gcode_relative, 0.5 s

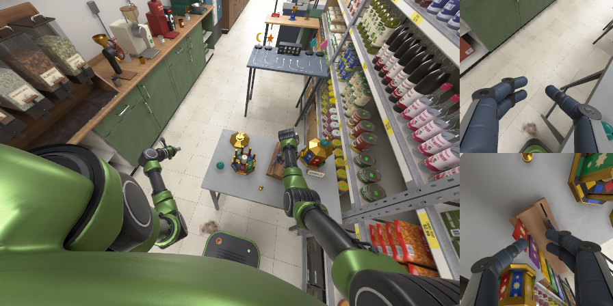R 636 -170 180, 12 6 -99, 50 86 11, 28, tips 0 -23 146, 12 22 146, -12 22 146. L 510 512 211, 51 35 -79, 59 -81 2, 27, tips 0 23 146, 12 -22 147, -12 -21 147. Base. Camera 101 21 1006, 52 15 -84, 27 -96 0

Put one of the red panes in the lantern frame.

T1 G91 G1 X1.8 Y-20.0 Z-10.6 A-1.0 B3.6 C13.3 S28.0
T2 G91 G1 X0.0 Y0.0 Z0.0 A0.0 B0.0 C0.0 S27.5
